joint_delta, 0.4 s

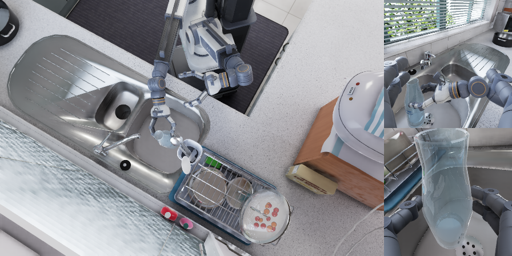R joints -63 94 229 33 -33 67, 379 627 221, 13 91 -40, 95 -23 -22, 62, tips 0 -41 145, 12 36 147, -12 40 146. L joints 98 124 34 87 -107 32, 239 525 474, 97 -8 -21, -8 -100 0, 109, tips 0 64 146, 12 -62 147, -12 -62 147. Torso joints 503. Camera 321 920 1545, -6 -21 -98, -96 26 0

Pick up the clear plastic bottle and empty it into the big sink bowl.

R526508487690405480486t500523495i500480496m500482497 L500500500500500500501t500500500i500500499m500500499
